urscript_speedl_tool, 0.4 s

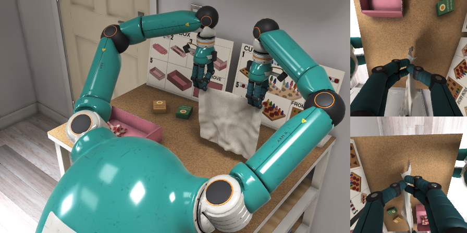R 256 619 1074, 0 100 -1, -63 -1 -78, 0, tips 0 -12 143, 12 -1 144, -12 -2 145. L 97 621 1198, -1 100 0, 63 1 78, 0, tips 0 4 142, 12 -6 145, -12 -6 145. Base. Camera 897, 0 53 85, 100 0 0

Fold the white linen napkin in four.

speedl(in_tool([-0.001, -0.001, 0.017, 0.00, 0.00, 0.00]), a=5) # right
rq_move(255) # right
set_thumb([0.000, 0.000, 0.000]) # right
set_index([0.000, 0.000, 0.000]) # right
set_middle([0.000, 0.000, 0.000]) # right
speedl(in_tool([0.000, 0.000, 0.020, 0.00, 0.00, 0.00]), a=5) # left
rq_move(255) # left
set_thumb([0.000, 0.000, 0.000]) # left
set_index([0.000, 0.000, 0.000]) # left
set_middle([0.000, 0.000, 0.000]) # left
set_base([0.000, 0.000, 0.000])
